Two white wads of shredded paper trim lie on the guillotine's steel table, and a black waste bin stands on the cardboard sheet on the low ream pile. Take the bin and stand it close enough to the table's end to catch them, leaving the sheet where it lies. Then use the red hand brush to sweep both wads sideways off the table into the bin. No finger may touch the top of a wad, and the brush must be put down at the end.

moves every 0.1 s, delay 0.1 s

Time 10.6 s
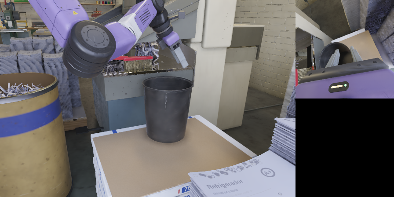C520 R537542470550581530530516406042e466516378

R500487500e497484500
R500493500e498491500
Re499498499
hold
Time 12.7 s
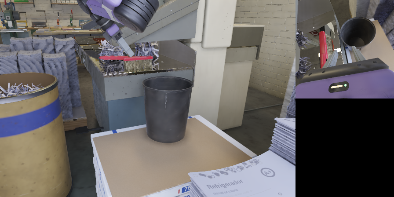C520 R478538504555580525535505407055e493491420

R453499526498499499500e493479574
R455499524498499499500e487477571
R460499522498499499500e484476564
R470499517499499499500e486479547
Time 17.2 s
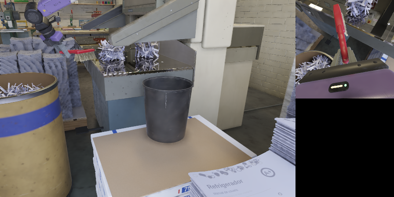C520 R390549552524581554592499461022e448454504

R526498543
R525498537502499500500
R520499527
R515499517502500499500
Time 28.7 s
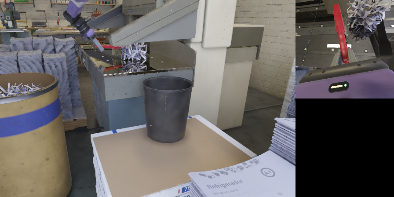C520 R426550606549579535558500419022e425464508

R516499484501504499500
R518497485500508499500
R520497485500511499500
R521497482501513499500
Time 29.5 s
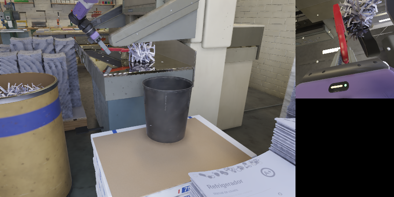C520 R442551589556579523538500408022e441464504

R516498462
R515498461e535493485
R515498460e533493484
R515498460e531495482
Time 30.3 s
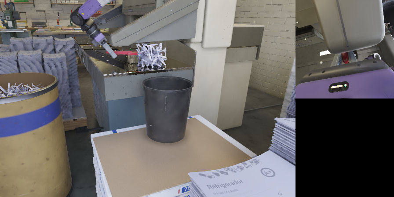C520 R455551556557579523537501407022e472459489

R514498461
R514498461500499499500
R514498462500498499500
R514498463500498499500e520492477
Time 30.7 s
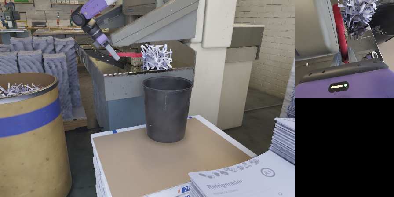C520 R461551539556579524539501408022e483458478

R514498463500498499500e518493477
R514498463500498499500e517492477
R512498469500498499500e514493480
R508498478
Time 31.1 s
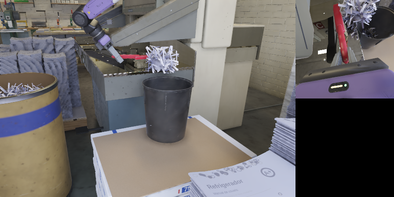C520 R467551523555579526542501409022e492454467

R505498487
R502498495500500498500
hold
hold
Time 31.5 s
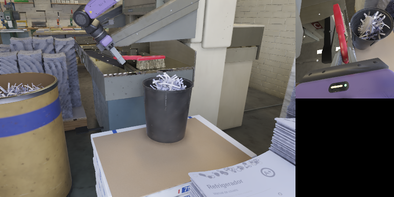C520 R470551517555579526543500410022e495453462

hold
hold
hold
R500498499
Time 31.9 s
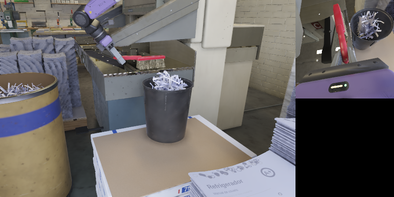C520 R470551517555579526543500410022e495453462

hold
hold
R493496502
R486495504501501499500
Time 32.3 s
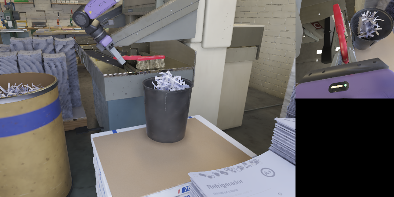C520 R470551517556579526543500410022e495453462

R477494506501502499500
R471494508500502499500
R469496508500502499500
R472499508501502499500
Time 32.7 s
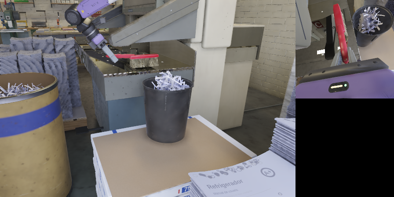C520 R459549520556579524540500408022e490457469

R481503505501502499500e486509516
R490506502
hold
hold
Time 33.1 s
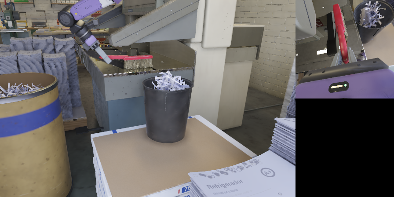C520 R452552522557579523538500407022e484461476

hold
hold
R500498500
R500499500500500500533
hold
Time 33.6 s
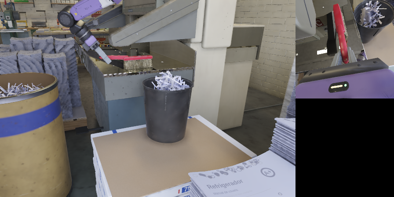C520 R452552522557579523538500408022e484462476

hold
hold
R499498499
R496492497
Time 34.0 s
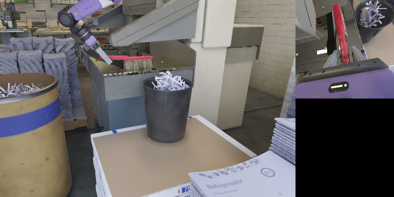C520 R452552522557579523538500408055e484462476

R492485496
R488477495
R485470493
R481465491e493478514
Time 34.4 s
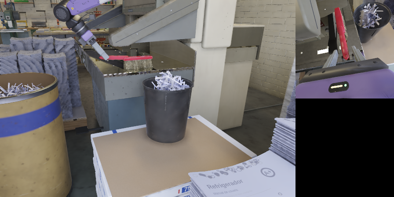C520 R448544521557579523538500408055e484460477

R480463491e487466521
R481465493e486462521
R484470493e487470516
R488478494e490478511
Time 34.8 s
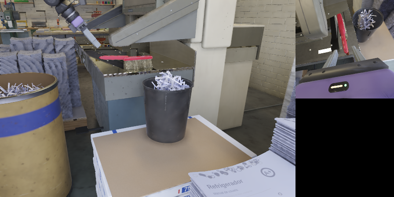C520 R439529517557579524538500408055e480447484

R493485496e492483508
R497492498
hold
R500499499
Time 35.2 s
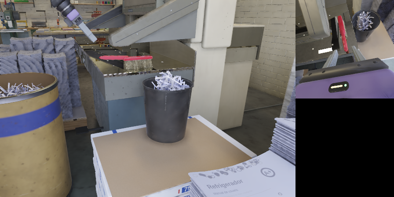C520 R437524516557579523538500408055e477440487

hold
hold
hold
hold
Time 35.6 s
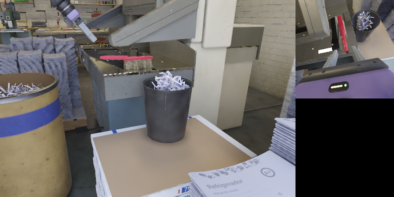C520 R437524516557579523538500408055e477440487

hold
hold
hold
hold
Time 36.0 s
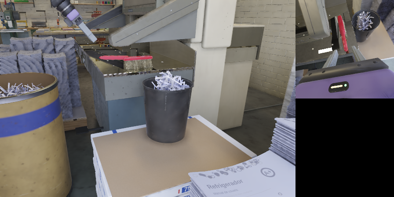C520 R437524516557579523538500408055e477440487

done
